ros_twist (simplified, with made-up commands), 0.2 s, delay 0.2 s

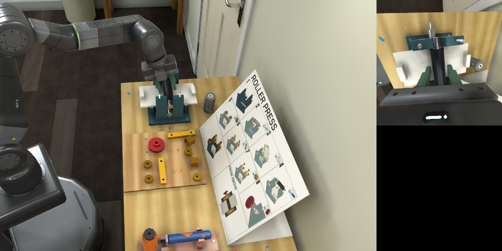R 617 -92 101, 23 -11 -97, 89 -39 26, 41. Base. Camera 198 -833 937, 37 52 -77, 85 -52 5

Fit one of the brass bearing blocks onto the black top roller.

twist: {linear: {x: -0.032, y: -0.131, z: 0.099}, angular: {x: 0.23, y: -0.25, z: -0.54}}
gripper: {position: 0.034}
cmd_vel: {linear: {x: 0.000, y: 0.000}, angular: {z: 0.00}}
